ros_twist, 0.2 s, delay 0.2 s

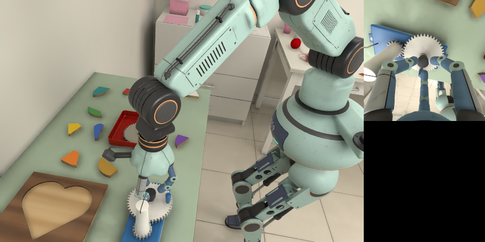R 494 339 84, 1 1 -100, -40 -92 -1, 30, tips 0 -23 147, 20 11 147, -20 11 147. Base. Camera 470 730 606, -6 -78 -62, -100 1 9

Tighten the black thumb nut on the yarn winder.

twist: {linear: {x: 0.001, y: 0.000, z: 0.000}, angular: {x: 0.00, y: 0.00, z: 2.12}}
gripper: {position: 0.033}
thumb: {thumb_x: 0.000, thumb_y: 0.000, thumb_z: 0.000}
index: {index_x: 0.000, index_y: 0.000, index_z: 0.000}
middle: {middle_x: -0.004, middle_y: 0.005, middle_z: 0.000}
cmd_vel: {linear: {x: 0.000, y: 0.000}, angular: {z: 0.00}}
